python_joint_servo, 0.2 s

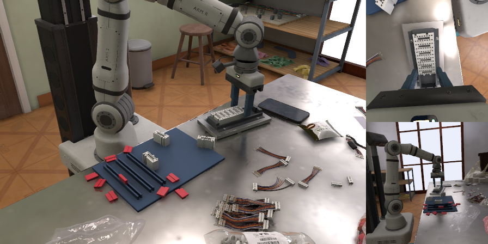R joints -30 2 111 1 68 -44, 408 206 797, -1 1 -100, -96 28 1, 50. Torso joints 158. Camera 871 -530 1271, -58 62 -52, 72 69 1
arm.servo_j([-0.528, 0.028, 1.937, 0.013, 1.178, -0.761])
arm.gripper.move(0.050)
torso.move(0.158)

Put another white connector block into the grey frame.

arm.servo_j([-0.528, 0.024, 1.927, 0.013, 1.192, -0.761])
arm.gripper.move(0.058)
